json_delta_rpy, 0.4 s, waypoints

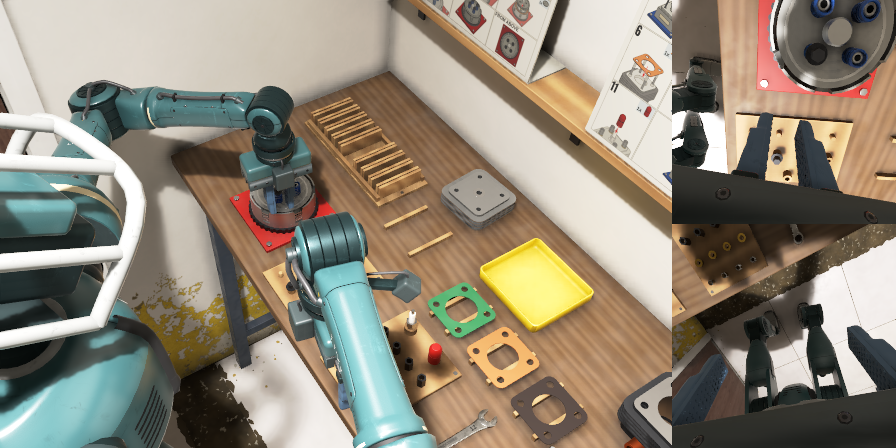R 349 -49 288, 0 0 -100, 0 -100 0, 110. L 392 371 118, 1 0 -100, 100 9 1, 22. Base. Camera 214 -482 1047, 21 63 -75, 95 -32 0

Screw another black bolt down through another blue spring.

{"right": {"position": {"x": 0.0, "y": 0.2, "z": 0.2}}, "left": {"position": {"x": -7.0, "y": -45.4, "z": -8.1}, "rotation": {"roll": -0.2, "pitch": 0.5, "yaw": 41.1}}}
